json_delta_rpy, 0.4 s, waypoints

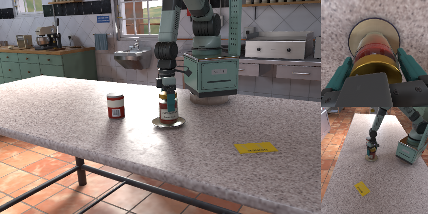R 283 295 993, 0 0 -100, 0 -100 0, 94. Camera 547 1525 1353, -18 -94 -28, -98 20 -4

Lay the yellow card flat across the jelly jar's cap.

{"arm": {"position": {"x": -0.7, "y": -0.3, "z": 26.3}, "rotation": {"roll": 0.1, "pitch": 0.0, "yaw": 0.0}}}
